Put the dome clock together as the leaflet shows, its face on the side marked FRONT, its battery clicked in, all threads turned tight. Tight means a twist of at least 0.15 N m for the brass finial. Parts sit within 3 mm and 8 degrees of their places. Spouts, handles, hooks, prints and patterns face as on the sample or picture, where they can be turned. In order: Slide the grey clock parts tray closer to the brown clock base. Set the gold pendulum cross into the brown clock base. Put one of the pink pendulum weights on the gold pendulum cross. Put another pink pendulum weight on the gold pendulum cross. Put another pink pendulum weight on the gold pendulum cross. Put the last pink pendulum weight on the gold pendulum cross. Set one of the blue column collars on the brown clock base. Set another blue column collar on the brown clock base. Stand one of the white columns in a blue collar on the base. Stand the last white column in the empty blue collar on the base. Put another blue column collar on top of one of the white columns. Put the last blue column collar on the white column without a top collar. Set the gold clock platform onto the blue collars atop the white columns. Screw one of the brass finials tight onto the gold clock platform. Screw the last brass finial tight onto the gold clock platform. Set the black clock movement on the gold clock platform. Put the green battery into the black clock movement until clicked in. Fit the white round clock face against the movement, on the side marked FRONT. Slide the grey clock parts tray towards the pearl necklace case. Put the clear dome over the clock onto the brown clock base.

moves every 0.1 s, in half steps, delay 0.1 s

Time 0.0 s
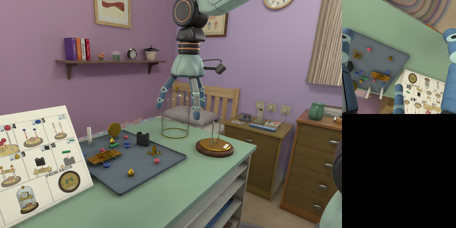C516 R509542398501600499430500429142t500418647i571541647m429541647e573456344

hold
R500492500
R498476502e500478500
R498460502e500456500
R495454503502500500500e500446500
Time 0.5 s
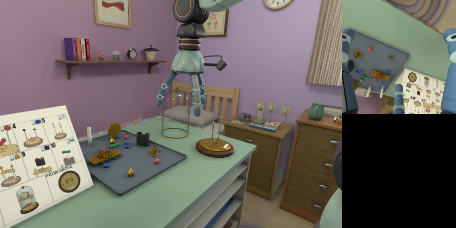C516 R509538398500600500430500429142t500418647i571541647m429541647e573455344

R497468504500500500500e498452502
R502484498e497468504
R505500495498500500500
hold
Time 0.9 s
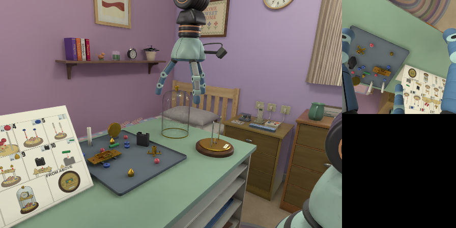C516 R508532399500600500430500429142t500418647i571541647m429541647e573445344

hold
hold
hold
R497496504t500509500i492495500m508495500
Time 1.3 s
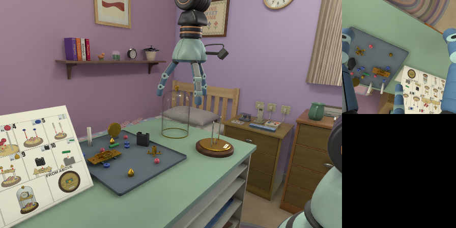C516 R509532398500600499430500429142t500418647i571541647m429541647e573445344

R500492502t500512500i490494500m510494500
R502496502500502500500t500511500i490495500m510495500
R499502506500504500500t500508499i491495499m509495499
R494508509t500506500i491495500m509495500
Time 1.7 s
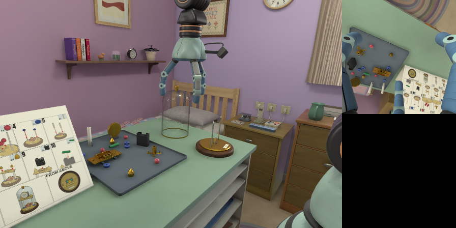C516 R509532399500600499429500430120t500431647i559534647m441534647e572445344

R492512511500502500500t500505500i491494500m509494500
R494516511500504500500t500506500i490494500m510494500
R493520513500504500500t500507500i490494500m510494500
R491524514500504500500t500508500i490495500m510495500
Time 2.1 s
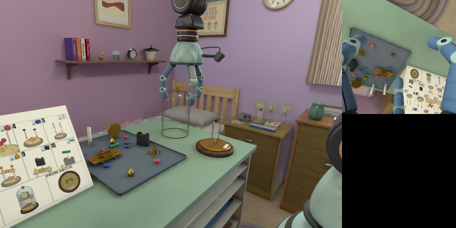C516 R507535401500600499428500431100t500438647i549528647m451528647e570446346

R489526516500506500500t500508500i490494500m510494500
R489530516502506500500t500508500i490494500m510494500
R488532518502506500500t500508500i490494500m510494500
R488534518500506500500t500509500i489494500m511494500
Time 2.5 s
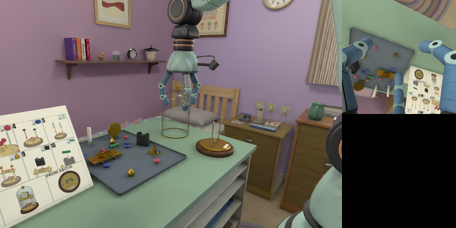C516 R505541404500600500425500434076t500448647i537521647m463521647e567447349

R486534520500506500500t500511500i489494500m511494500
R486536520500508500500t500512500i489494500m511494500
R488536518500508500500t500512500i489494500m511494500
R488534518502506500500t500512500i490494500m510494500
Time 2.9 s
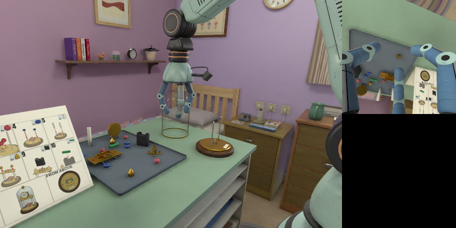C516 R502549409501600499421500438048t500461647i525514647m475514647e561449355

R486534518502506500500t500513500i495497500m505497500
R486532518500506500500t500513500i496498500m504498500
R488534520500506500500t500503499i495497498m505497498
R488536520500506500500t500511495i483490491m517490491
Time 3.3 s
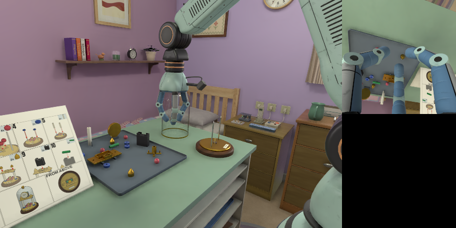C516 R499556413501600499419500442027t500476647i517510647m483510647e556452359

R486534518502506502500t500504499i495497498m505497498
R486534518502508502500t500512496i489494494m511494494
R488534520500508500500t500499502i509505504m491505504
R488534520500506500500t500498502
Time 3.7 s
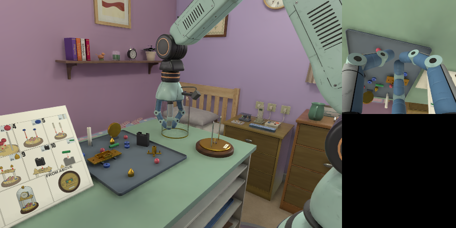C516 R496565417501600499415500447005t500485643i507504642m493504642e550457366

R488534520500506500500
R488534518502506500500
R486536518502506500500
R486534518500508500500
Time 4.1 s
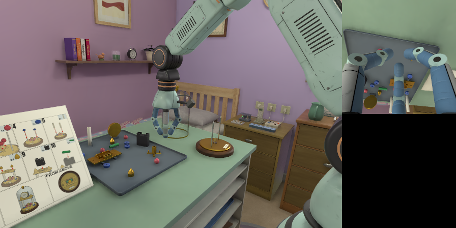C516 R494572421501600500413501450021t500481646i516509646m484509646e547460370

R488534518500508500500
R489536516500506500500
R487536516502506500500
R487536516502506502500
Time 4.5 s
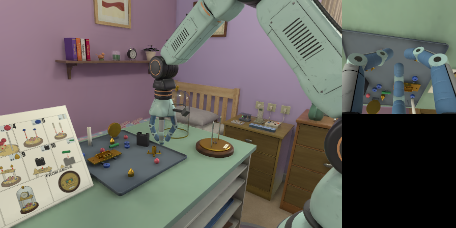C516 R491581425501600500410501456022t500481646i516509646m484509646e541466376

R489536514500506502500
R489536516500506500500
R489538514500506500500
R489538512500508500500
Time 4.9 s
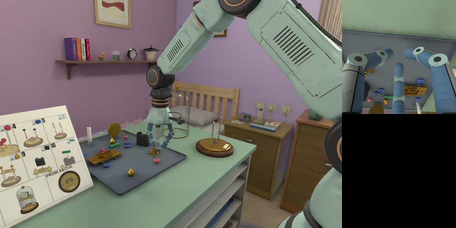C516 R489588428501600500409501459022t500481646i516509646m484509646e538470379

R489536512502508500500
R492532511502506500500
R492530509500504500500
R492528509500504500500
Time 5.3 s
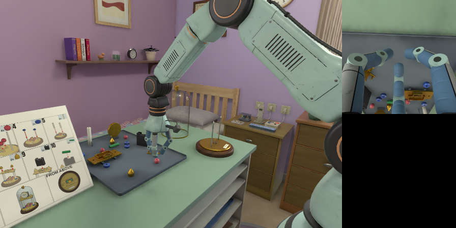C516 R486596431501600500407501464022t500481646i516509646m484509646e534477384

R494524507500504500500
R494520507500504502500
R495516505
R497512504502502500500
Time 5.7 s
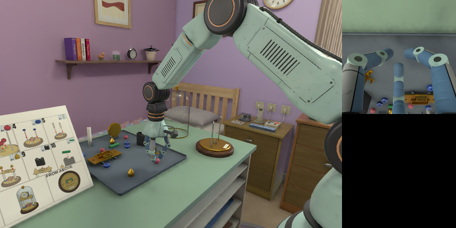C516 R485601432500600500406500467022t500481646i516509646m484509646e532480386

R498510502
hold
hold
hold
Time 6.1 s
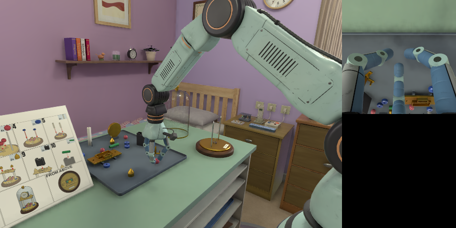C516 R485602432500600500405501467022t500481646i516509646m484509646e531481386

R501512496t500504500i497498500m503498500
R504526493
R504532493t500504500i496498500m504498500
R501534494498500502500t500504500i496498500m504498500
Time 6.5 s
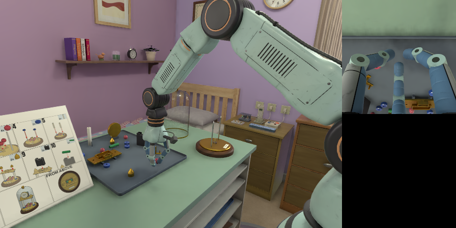C516 R485607431500600500405501467015t500485646i514508646m486508646e530483387

R501532496t500504500i496498500m504498500
R500526500t500504500i496498500m504498500
R500514500t500504500i496498500m504498500
R503504496t500504500i496498500m504498500
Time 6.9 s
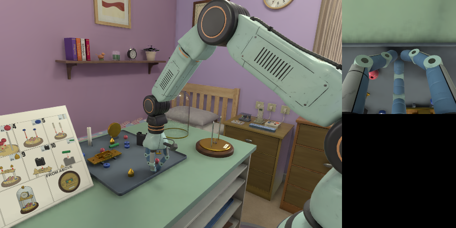C516 R485612431500600499405500467007t500489646i510506646m490506646e529486388

R505500495t500504500i496498500m504498500
R507500495t500504500i496498500m504498500
R507500493t500501500i499499500m501499500
R507500493t500504498i495497497m505497497
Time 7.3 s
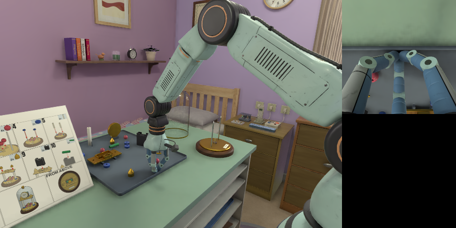C516 R487612429500600499405500467000t500492647i507504647m493504647e529485388

R507500495t500505498i494496497m506496497
R507500493t500506497i492495495m508495495
R510500490t500510494i487491491m514492491
R510500490t500513493i483489488m518490488
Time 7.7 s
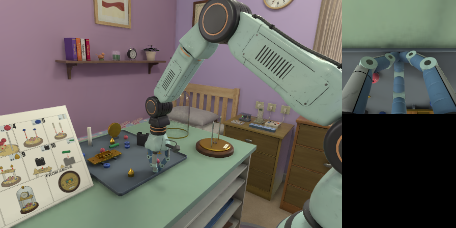C516 R488612429499600500405499467000t500494646i506504647m493504647e530484388

R510500490
R512500490t500512493
R515500489498502498500
R515500487
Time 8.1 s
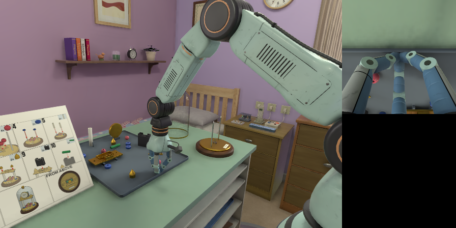C516 R490612427500600499405500468000t500495646i505504646m494504647e530483387

R517500485498500498500
R520500484
R522500482497500495500
R522500480
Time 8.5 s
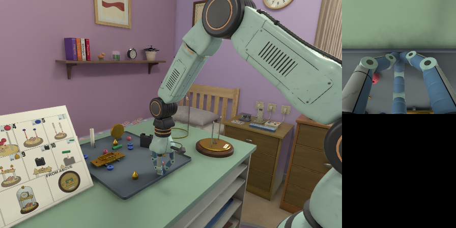C516 R493612424501600498405501468000t500495646i505504646m494504647e531481386

R525500479
R527500477496500497500
R527500477497500495500
R527500477497500495500
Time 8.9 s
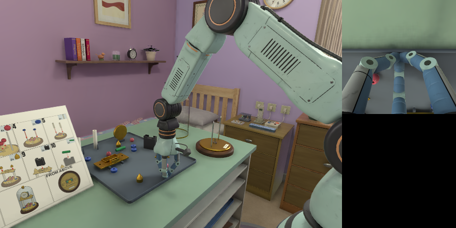C516 R498612420503600497405502468000t500495646i505505646m494504647e533479385

R527500477
R527500477496500497500
R528500475497500495500
R528500475497502495500
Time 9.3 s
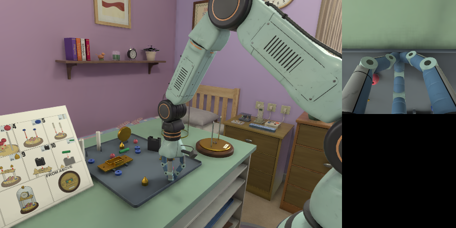C516 R503612415505600496406503467000t500495646i505505646m494504647e534477384

R527498477496502497500
R527500477496500497500
R527500477497500495500
R527500477497500495500
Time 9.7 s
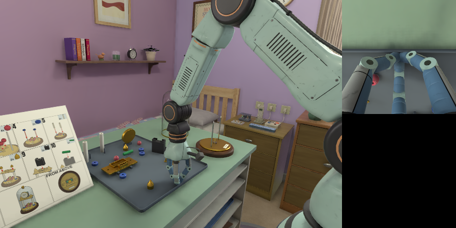C516 R508612411507600494406504467000t500495646i505504646m494504647e535475383

R527500477496500497500
R527500477496500497500
R530500475497500495500
R528498475
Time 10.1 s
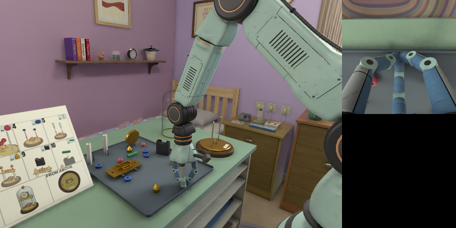C516 R513612406509599492406506467000t500495646i505504646m494504647e537473382

R527498477496500497500
R527500477496500497500
R527502477497500495500
R528500475497500495500
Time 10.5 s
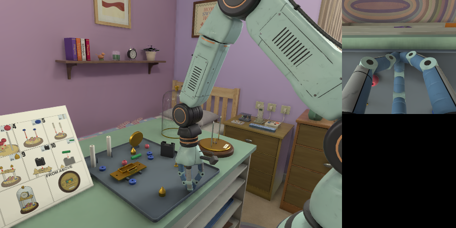C516 R519612401511599490406507467000t500495646i505505646m494504647e539470380

R528500475496502497500
R527500477496502497500
R527500477497500495500
R525500479
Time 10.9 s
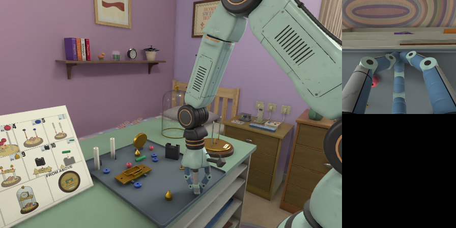C516 R524612397513599488406508467000t500495646i505505646m494504647e540469379

R522500482496500497500
R520500482
R517500485498500498500
R515500487498500498500
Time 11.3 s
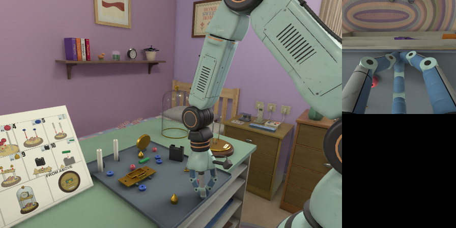C516 R528612393514598487406509467000t500495646i505505646m494504647e541468379

R513500488
R510500492
R508500491498500498500
R508500491
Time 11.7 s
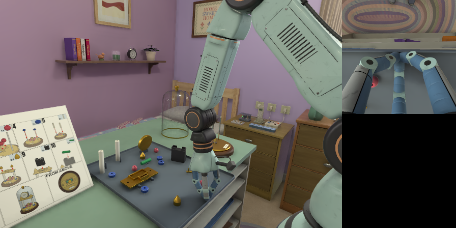C516 R530612392515598487406510467000t500495646i505505646m494504647e541468378

hold
hold
hold
hold
R500488502
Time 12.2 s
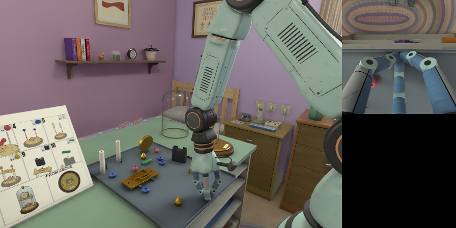C516 R531612391516598486406510467000t500495646i505505646m494504647e541468378

R495474505i484489489m517490489
R489460516502502502500t500504496i492494493m509494493
R486452528505502505500t500491499i506502498m495502498
R487460544507502507500t500482501i515508500m485509500
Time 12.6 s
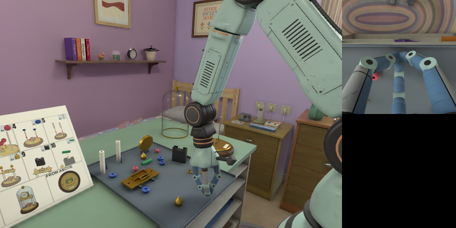C516 R529606393515598487406510467000t500494646i505504646m494504647e544464376

R489472561507502507500t500483501i516509501m485510501
R493484574507502507500
R495490585509504508500
R496488587509504508500
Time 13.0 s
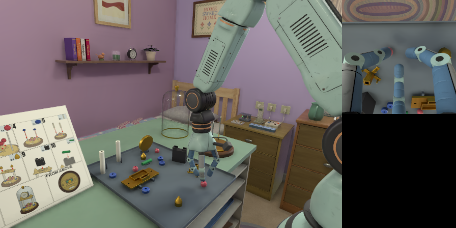C516 R527600405509599491405506469030t500476646i520511646m480512646e549462376

R497482583509502508500m499500500
R497486575509502508500
R495496562507502507500
R495510542505502505500
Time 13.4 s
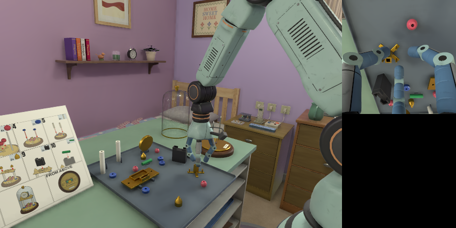C516 R526597424503600497404502472035t500475646i522513646m478513647e552464381

R495516524505502503500
R496512511
hold
hold
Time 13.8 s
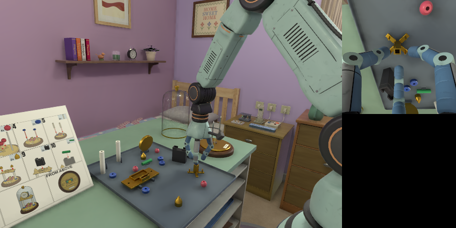C516 R525599430500600500404500473035t500475646i522513646m478513647e551466385

hold
R502516500
R502532502
R500538502498500500500
